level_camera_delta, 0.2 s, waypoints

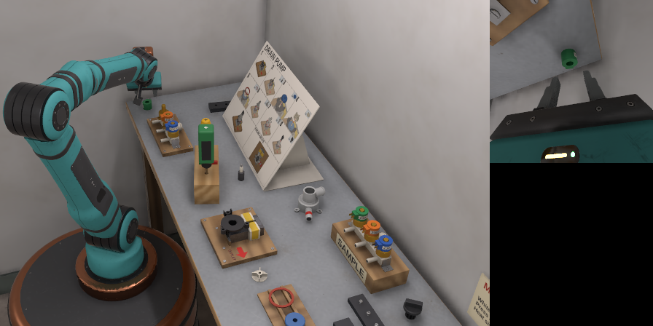R -316 1047 1780, -6 79 61, -99 0 -11, 46. Camera 1112, 1 60 80, 100 -2 0

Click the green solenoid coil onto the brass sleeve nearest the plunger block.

R499504502501499501500
